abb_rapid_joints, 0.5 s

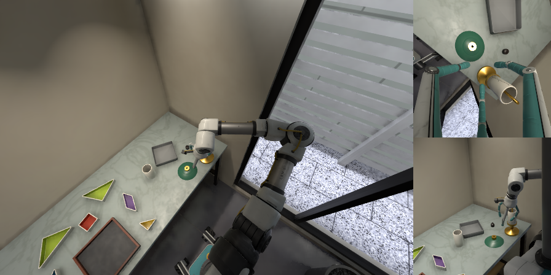R joints -12 110 26 122 -87 74 -74, 477 -340 162, 32 -8 -94, 39 -89 21, 68, tips 0 -41 199, 35 20 199, -35 20 199. Torso joints 261. Base. Camera 128 -62 976, 41 -42 -81, -72 -70 0
MoveAbsJ [-11.7,110.0,25.9,122.2,-86.9,74.1,-73.5], vmax, fine, tool0;
g_MoveTo 68.2;
Set_thumb [0.0,-40.7,199.5];
Set_index [34.7,20.5,199.4];
Set_middle [-35.1,20.3,199.4];
Set_torso [261.2];
Set_base [0.0,0.0,0.0];

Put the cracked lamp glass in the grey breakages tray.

MoveAbsJ [8.5,94.2,22.8,129.0,-103.9,91.2,-59.4], vmax, fine, tool0;
g_MoveTo 87.5;
Set_thumb [0.0,-50.5,199.5];
Set_index [43.5,25.0,199.4];
Set_middle [-44.3,25.2,199.4];
Set_base [-0.1,-0.1,0.0];
